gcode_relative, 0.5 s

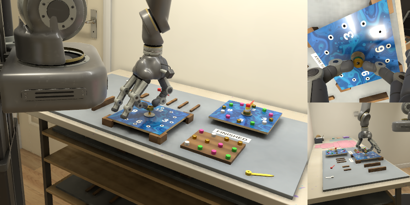R 350 259 71, 0 0 -100, -95 -31 0, 18, tips 0 -23 158, 30 111 168, 0 18 160, -30 110 167. Base. Camera 70 -727 487, 27 89 -36, 96 -26 6

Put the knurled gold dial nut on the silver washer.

G91 G1 X0.1 Y-0.1 Z-15.5 A0.0 B0.0 C0.0 S1.5
